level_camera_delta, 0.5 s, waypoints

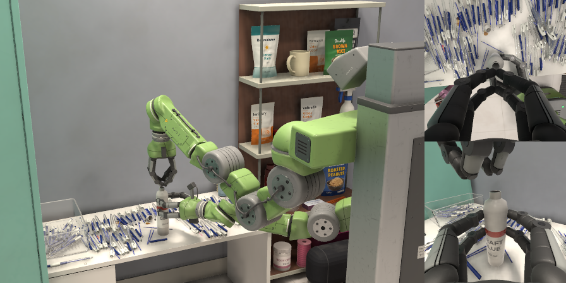R -172 751 1730, -84 9 53, 53 0 85, 34, tips 19 -24 146, 18 26 146, -18 25 146, -18 -24 145. L -174 659 1714, -2 100 7, 97 0 26, 0, tips 18 8 146, 18 -6 146, -18 -6 146, -18 6 146. Camera 867, 0 29 96, 100 1 0

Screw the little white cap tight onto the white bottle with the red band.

R501498500500500500485t500533484i499452472m499452471r499544474 L476496527506488501516t500512501i500487501m500487501r500513500
